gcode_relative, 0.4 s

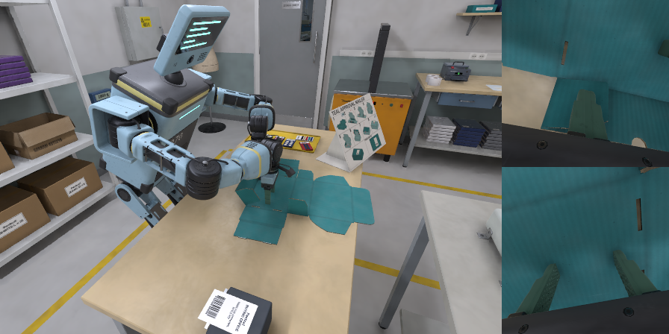R 512 -64 15, 1 0 -100, 0 -100 0, 71. L 431 70 56, 0 -1 -100, 2 -100 1, 0. Base. Camera 690 -885 650, -26 82 -51, 96 29 -2

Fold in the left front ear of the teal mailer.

T1 G91 G1 X0.0 Y0.0 Z0.0 A0.0 B0.0 C0.0 S70.4
T2 G91 G1 X11.8 Y18.2 Z0.3
